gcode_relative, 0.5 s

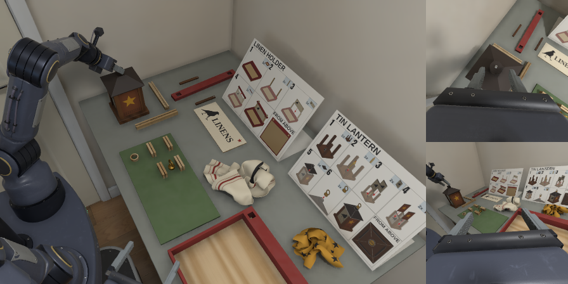R 302 -288 1081, 75 63 -18, 64 -77 -5, 110. L 455 487 1041, 52 31 -79, 51 -86 0, 54. Base. Camera 278 -626 1860, 31 57 -76, 88 -48 0

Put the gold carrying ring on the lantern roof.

T1 G91 G1 X0.0 Y-0.2 Z0.0
T2 G91 G1 X1.6 Y-63.8 Z-11.4 A1.7 B6.5 C-16.7 S37.5
